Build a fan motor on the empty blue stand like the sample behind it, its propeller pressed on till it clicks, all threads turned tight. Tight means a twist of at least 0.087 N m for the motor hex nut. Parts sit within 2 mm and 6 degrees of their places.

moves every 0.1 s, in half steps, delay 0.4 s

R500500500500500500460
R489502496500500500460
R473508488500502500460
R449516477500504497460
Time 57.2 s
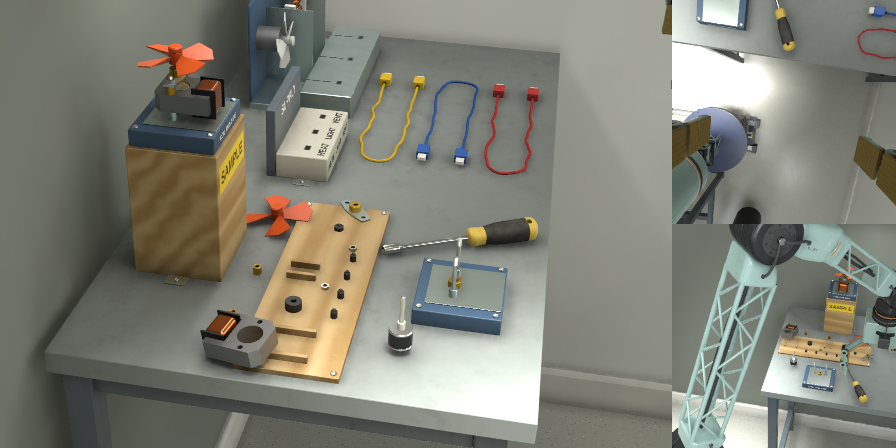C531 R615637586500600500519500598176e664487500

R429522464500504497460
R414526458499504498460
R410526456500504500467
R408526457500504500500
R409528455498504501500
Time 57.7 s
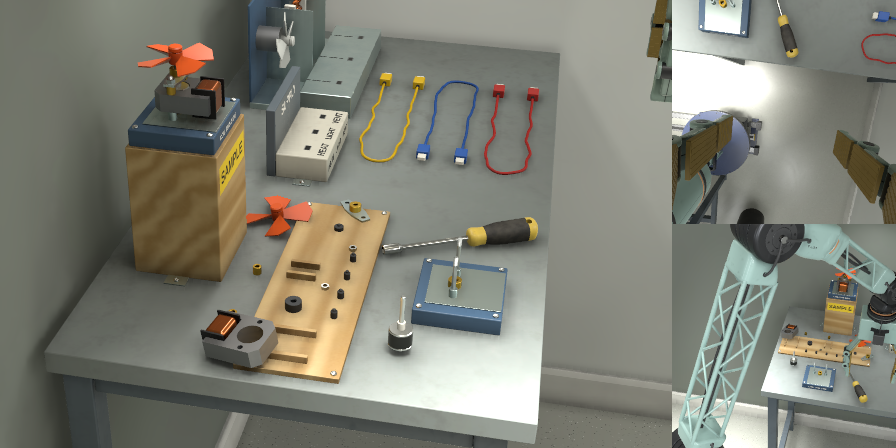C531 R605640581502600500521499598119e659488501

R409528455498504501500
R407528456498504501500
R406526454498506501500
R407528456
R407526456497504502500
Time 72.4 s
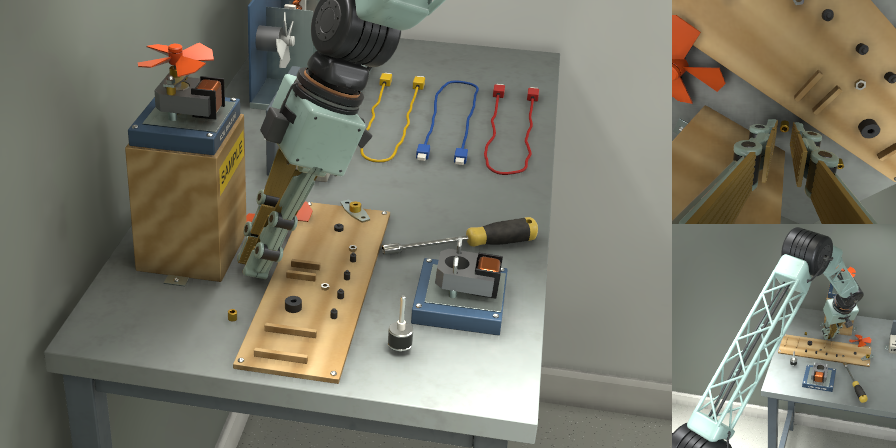C531 R478702565463592488532500405020e582544527

hold
hold
hold
R500482500
R506462501
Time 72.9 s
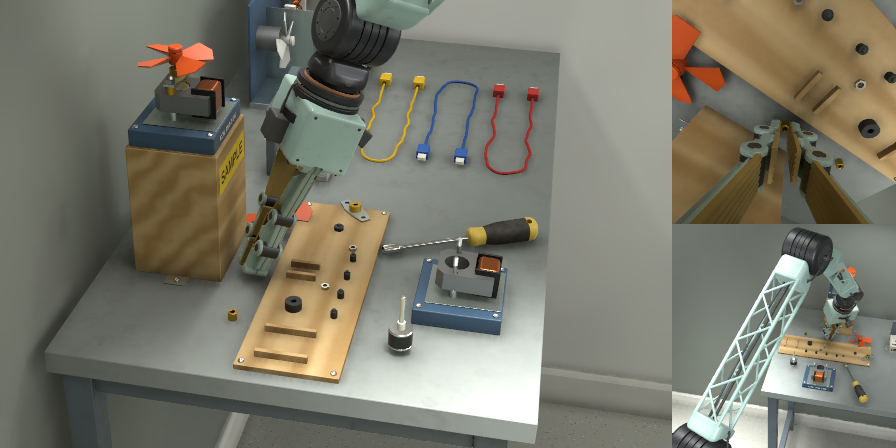C531 R478702565463592488532500405010e582544527

R528446496
R551444493
R577450491
R591460490
R597468488
R597468488
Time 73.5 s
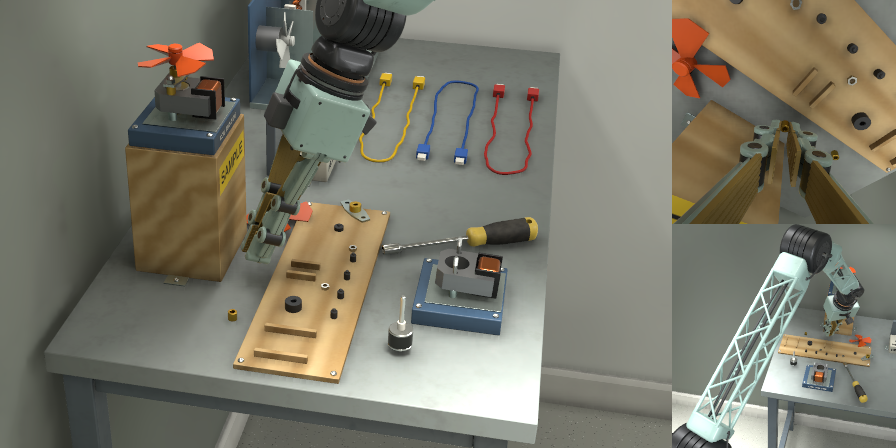C531 R482694564463592488532501405010e588536525

R596468486
R596468486
R597468488
R597466488
R597468488
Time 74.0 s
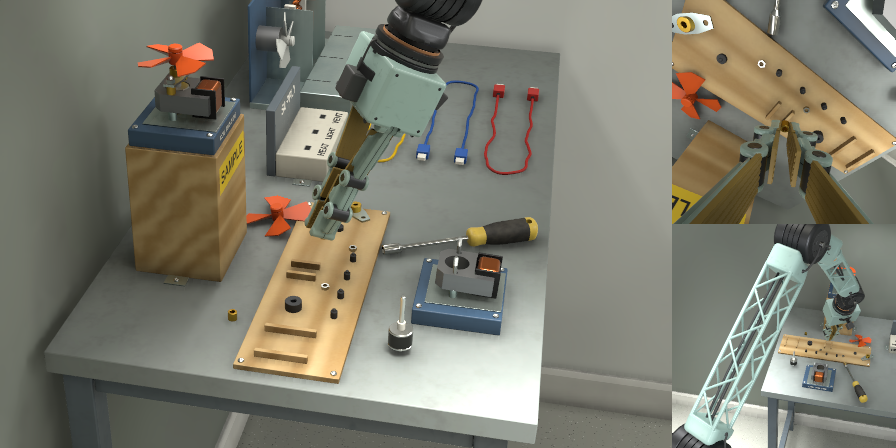C531 R506684561461591489532502405010e605519521

R594470487
R590476488
R577488491
R549512495
R519532498
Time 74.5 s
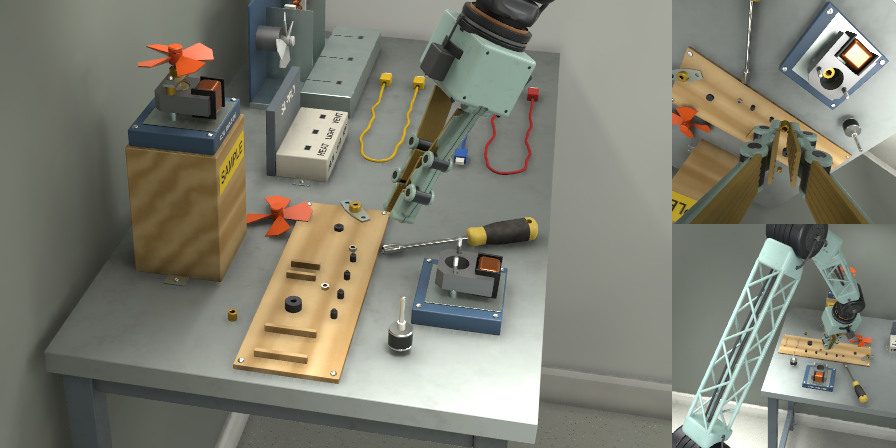C531 R532675558461592489532502405010e623506516

R502538499
R500528500
R500512500
hold
hold
